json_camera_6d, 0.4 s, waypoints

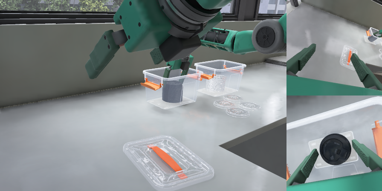R 135 -59 1264, -23 81 54, 79 -17 59, 100. L -22 -51 408, -46 33 82, 80 -24 54, 104. Base. Camera 1321, 3 -95 -31
{"right": {"position": [0.135, -0.059, 1.264], "rotation": [-0.567, -0.566, 0.599, 0.790, -0.168, 0.589], "gripper": 0.100}, "left": {"position": [-0.022, -0.051, 0.408], "rotation": [-0.377, -0.913, 0.157, 0.804, -0.238, 0.544], "gripper": 0.104}, "base": [0.000, 0.000, 0.000]}

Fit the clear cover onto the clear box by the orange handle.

{"right": {"position": [0.138, -0.123, 1.224], "rotation": [-0.557, -0.568, 0.605, 0.798, -0.164, 0.580], "gripper": 0.060}, "left": {"position": [-0.022, -0.051, 0.408], "rotation": [-0.377, -0.913, 0.157, 0.804, -0.238, 0.544], "gripper": 0.104}, "base": [0.000, 0.000, 0.000]}
